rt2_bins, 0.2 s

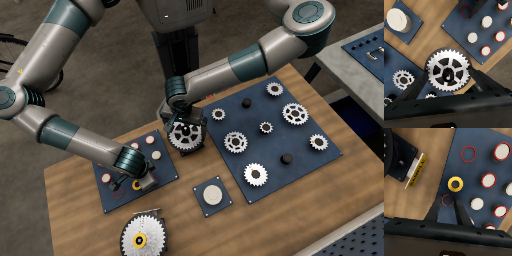R 586 -327 14, 1 0 -100, -97 -26 0, 39. L 478 -133 104, 0 0 -100, -57 -82 0, 128. Base. Camera 797 -178 799, -42 9 -90, 33 94 -6

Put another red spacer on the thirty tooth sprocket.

0 128 128 129 129 128 128 255 128 128 130 128 128 128 0 128 128 128
